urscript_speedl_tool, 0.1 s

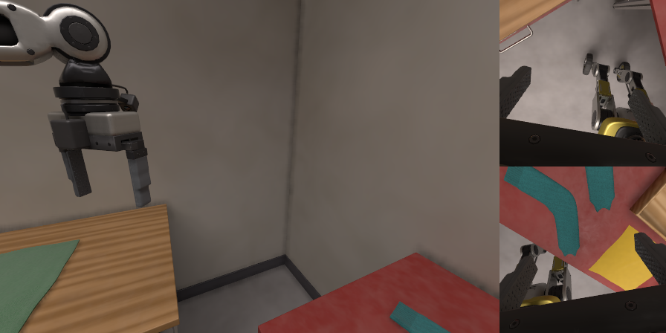R 419 166 137, 0 100 0, 96 0 -29, 110. L -216 133 292, 0 100 0, 96 0 -28, 110. Base. Head 17 17. Camera 568, 0 30 95, 100 0 0

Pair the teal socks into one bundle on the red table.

speedl(in_tool([0.000, 0.000, 0.000, 0.00, 0.00, 0.00]), a=5) # right
rq_move(0) # right
speedl(in_tool([0.000, 0.000, 0.000, 0.00, 0.00, 0.00]), a=5) # left
rq_move(0) # left
set_base([0.102, 0.000, 0.00])
set_head([0.00, 0.00])
